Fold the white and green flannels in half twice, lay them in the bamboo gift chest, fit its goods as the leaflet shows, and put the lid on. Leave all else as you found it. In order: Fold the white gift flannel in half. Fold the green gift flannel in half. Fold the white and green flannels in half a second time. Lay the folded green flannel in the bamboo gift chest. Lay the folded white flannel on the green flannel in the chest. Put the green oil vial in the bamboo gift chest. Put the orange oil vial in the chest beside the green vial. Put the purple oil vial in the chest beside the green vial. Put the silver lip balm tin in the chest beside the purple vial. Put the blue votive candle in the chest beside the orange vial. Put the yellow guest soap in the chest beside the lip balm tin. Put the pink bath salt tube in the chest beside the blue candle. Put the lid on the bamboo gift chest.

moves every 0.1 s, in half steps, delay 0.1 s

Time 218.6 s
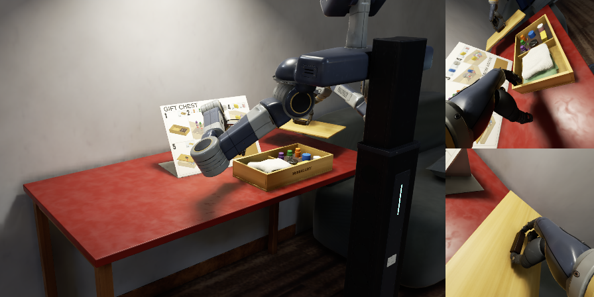C518 R595642778496600504416494553032t516520624i515589627m506545563r490542556l478541551e659620701 L505644659503600506446507416082t515502624i524405625m507405625r490460566l479461559e489610559

R559496422498464498500e536518460 L467500469
R559496422498464500500e532516461 L482500484
R557496424498464500500e529514463
R547498425498464498500e523512468 L500498498
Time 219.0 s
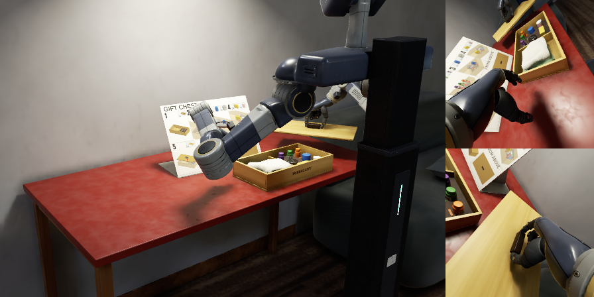C518 R606641763496600503405495532032t516520624i515589627m506545563r490542556l478541551e665623694 L499644654504600505446507416082t515502624i524405625m507405625r490460566l479461559e490609556

R531498425498462498500e518510474
R509498427498462498500e508508481
R487496431498464498500e501508488
R463496433498464500500e492506499
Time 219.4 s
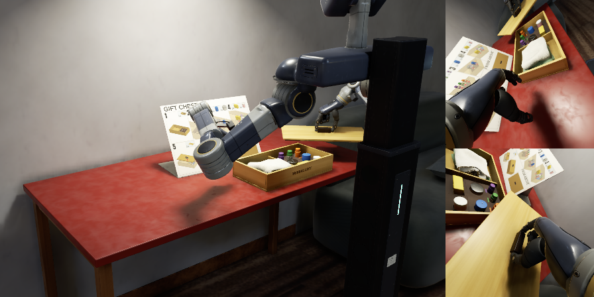C518 R613642747496600501400496504032t515520624i515589627m506545563r490542556l478541551e669626687 L499644654503600505446506416082t515502624i524405625m507405625r490460566l479461559e490609556

R443498435500464500500e484506506
R432498438500464500500e479504514
R430496438500464500500e476500520
R428496439500464500500e472498523
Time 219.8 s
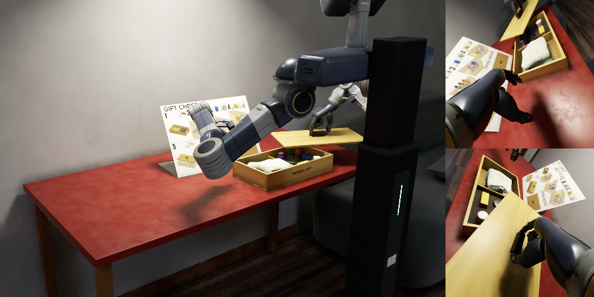C518 R599642732497600501404497473032t515520624i515589627m506545563r490542556l478541551e664628689 L498644654503600505446506416082t515502624i524405625m507405625r490460566l479461559e490609557

R428496439500466500500e470498527 L502500498
R430496440500466500500e467496529
R434496444500468500500e465494530
R445496453502474500500e468492525
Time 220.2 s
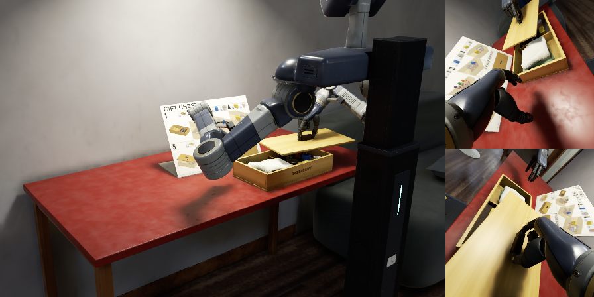C518 R583642719498600500414498449032t515520624i515589627m506545563r490542556l478541551e657627695 L499644654503600505446506416082t515502624i524405625m507405625r490460566l479461559e490609556

R459496466502480502500e476494520
R478496482500490502500
hold
hold
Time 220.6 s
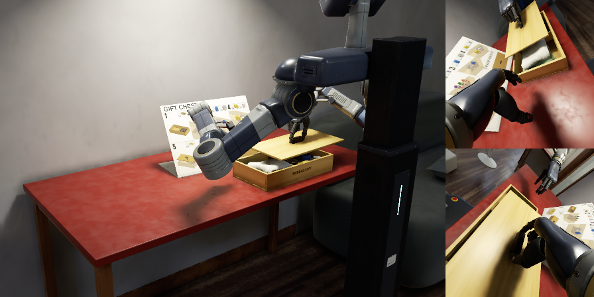C518 R576642713498600501421498439032t515520624i516589627m506545563r490542556l478541551e654626698 L498644654504600505446506416082t515502624i524405625m507405625r490460566l479461559e490609556

hold
R502496498
hold
R493498489
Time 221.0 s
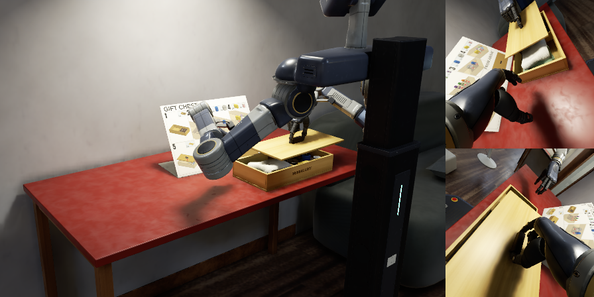C518 R576642713497600500421498439032t515520624i516589627m506545563r490542556l478541551e654626698 L499644654503600505446506416082t515502624i524405625m507405625r490460566l479461559e490609556

R479500472i501482500r500501499
R466502457
R455502446
R452502442500500502500
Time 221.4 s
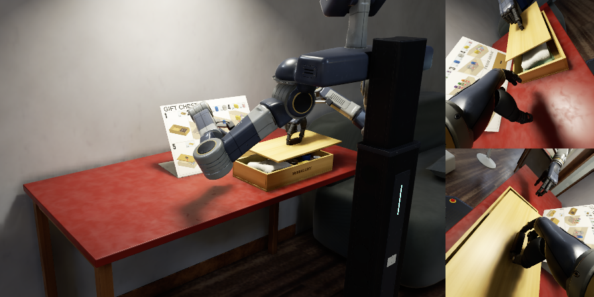C518 R570642706497600500421498439032t515520624i516589627m506545563r490543556l478541551e650628697 L499644654503600505446506416082t515502624i524405625m507405625r490460566l479461559e490609556

R459502448
R466500457
R472500464e484500504
R482504476500500502500e492500501
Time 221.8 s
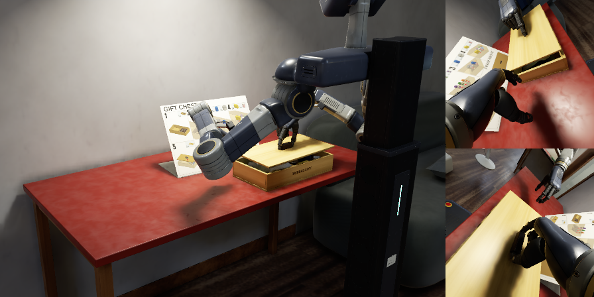C518 R561643696497600501421498439032t515520624i516589627m506545563r490543556l478541551e645630697 L498644654503600505446506416082t515502624i524405625m507405625r490460566l479461559e490609556

R495510488
R502512496500500502500
R502510500
R502506502500500502500
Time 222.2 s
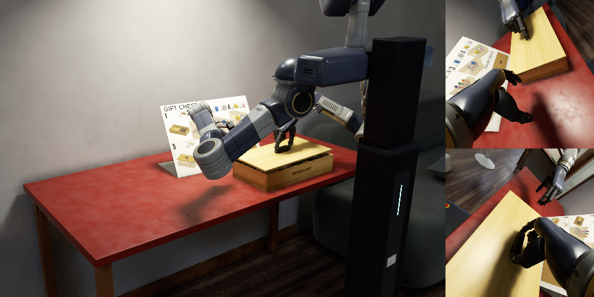C518 R559646693496600501421497439032t515520624i516589627m506545563r490543556l478541551e645631695 L498644654504600505446506416082t515502624i524405625m507405625r490460566l479461559e490609556

R504504502
R506502501
R508500503
R506500501502500500500
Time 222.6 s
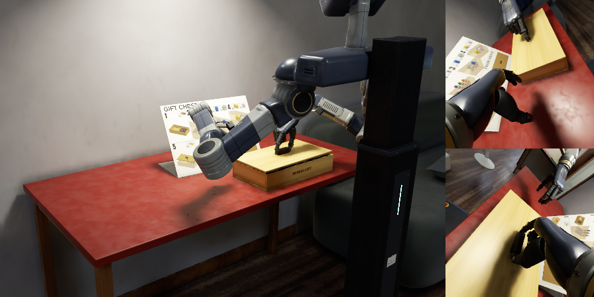C518 R559648694495600501421497439032t515520624i516589627m506545563r490543556l478541551e646632693 L498644654504600505446506416082t515502624i524405625m507405625r490460566l479461559e490609556

R504500498
R503500494502500498500
R503500492
R503500492
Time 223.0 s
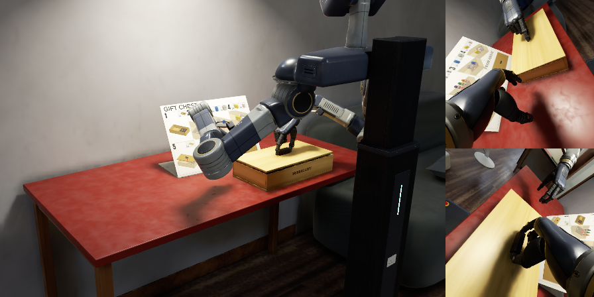C518 R560648694496600502421498439032t515520624i516589627m506545563r490543556l478541551e646632693 L498644654503600505446506416082t515502624i524405625m507405625r490460566l479461559e490609556

R505498493
R505500493498500498500 L502498498
R502502496496500496500t503517497i501482500
R500504498
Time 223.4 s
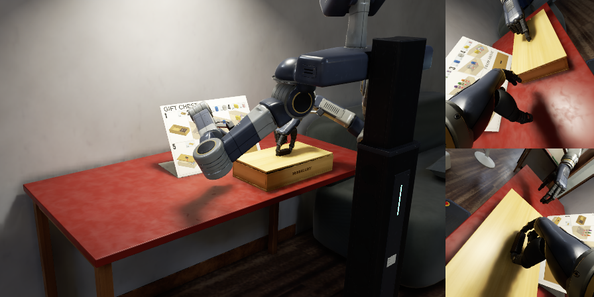C518 R560649693497600501421498439032t514520624i515589627m506545563r490543556l478541551e646632693 L498644654504600505446506416082t515502624i524405625m507405625r490460566l479461559e490609556

R500506498498498496500
R500506498
hold
hold
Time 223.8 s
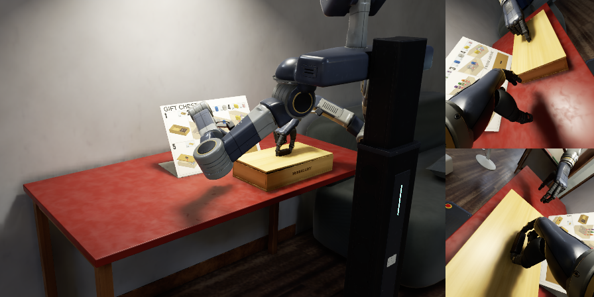C518 R560649693498600499421498439033t515519624i515589627m506545563r490543556l478541551e645632693 L499644654503600505446506416082t515502624i524405625m507405625r490460566l479461559e490609556

R505480512502500500500
R515458527
R530460543502500502500
R546474556
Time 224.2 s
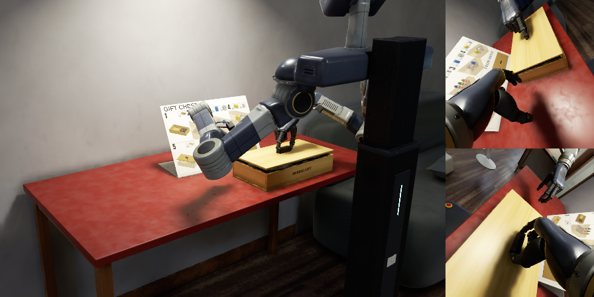C518 R562644697498600500421499439033t516520624i515589627m506545563r490543556l478541551e646629697 L498644654504600505446506416082t515502624i524405625m507405625r490460566l479461559e490609556

R545486554e527484509
R536492539e521486508
R520494520
hold
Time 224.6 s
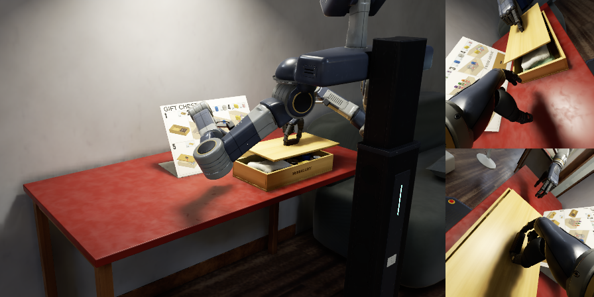C518 R570642708497600501421498439033t516519624i515589627m506545563r490543556l478541551e651627698 L499644654503600505446506416082t515502624i524405625m507405625r490460566l479461559e490609556

hold
hold
R484500479
R468502459502498500500
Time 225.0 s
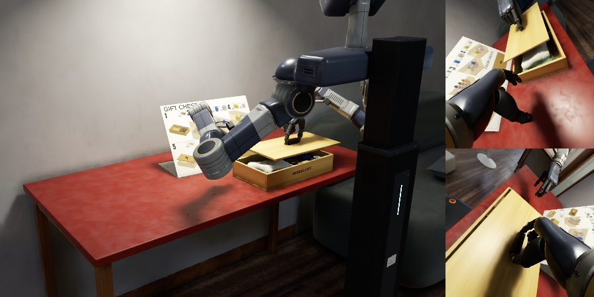C518 R570642708498600501421499439033t516519624i515589627m506545563r490543556l478541551e650627698 L498644654503600505446506416082t515502624i524405625m507405625r490460566l479461559e490609556

R461502448504498500500
R461502448504498502500t500518496
R468502455504498502500
R477502466
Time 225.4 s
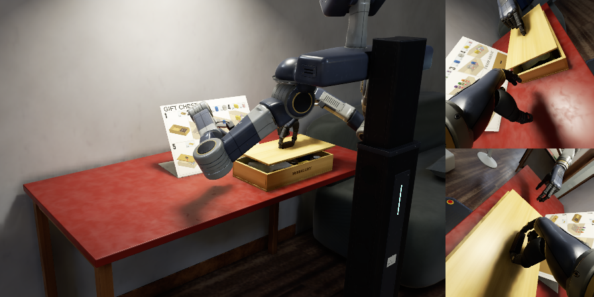C518 R562643698498600503422500437033t516519624i515589627m506545563r490543556l478541551e646628698 L498644654504600505446506416082t515502624i524405625m507405625r490460566l479461559e490609556

R490508481
R499514492500500502500
R502512498
R502508500500500502500
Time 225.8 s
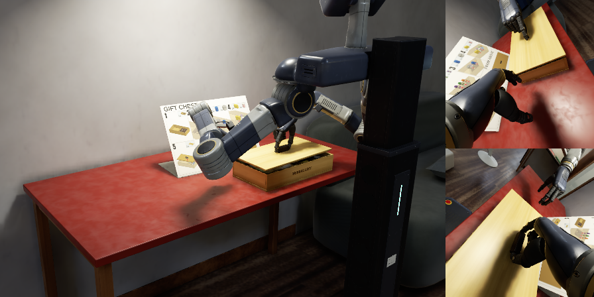C518 R559645694497600504422501437033t516520624i515589627m506545563r490543556l478541551e644630696 L498644654504600505446506416082t515502624i524405625m507405625r490460566l479461559e490609556

R502504502e506498501
R504502502
R506500501
R508500501502500500500
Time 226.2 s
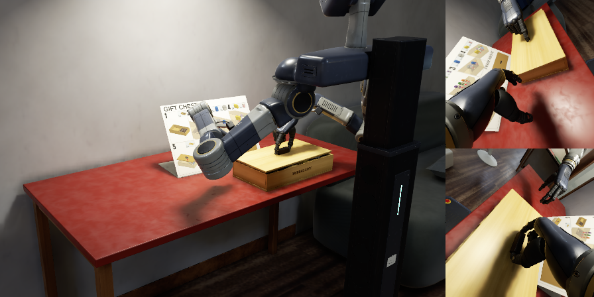C518 R559647694497600504422500437033t516520624i515589627m506545563r490543556l478541551e645631695 L498644654504600505446506416082t515502624i524405625m507405625r490460566l479461559e490609556

R506500499
R504500496
R503500494
R503502492502500498500
